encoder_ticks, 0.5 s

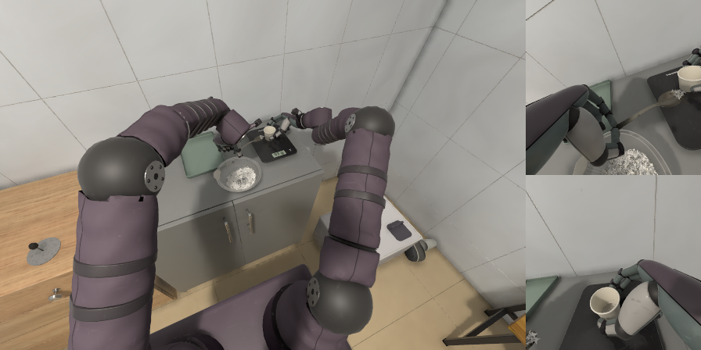R joints 29 46 -4 83 -105 -39 113, 743 -369 47, 18 72 -67, 97 -24 0, 41, tips 15 11 140, 24 68 140, 6 66 141, -9 32 67, -22 32 60. L joints -43 54 -17 75 139 -37 -102, 645 -175 86, 5 -18 -98, -96 -27 0, 0, tips 16 -31 121, 17 -50 123, 7 -36 69, -9 -35 60, -22 -34 54. Torso joints 452. Camera 44 -33 691, 58 -25 -77, -39 -92 0
2379,2571,1999,2996,854,1604,3336,41,15,11,140,24,68,140,6,66,141,-9,32,67,-22,32,60,1556,2657,1858,2905,3627,1630,893,0,16,-31,121,17,-50,123,7,-36,69,-9,-35,60,-22,-34,54,452

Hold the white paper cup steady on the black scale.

2379,2571,1999,2996,854,1603,3335,39,15,13,140,24,68,140,6,65,140,-9,32,68,-22,32,60,1600,2854,1918,2556,3670,1488,858,0,17,-33,120,18,-47,121,7,-36,69,-9,-35,60,-22,-34,54,452
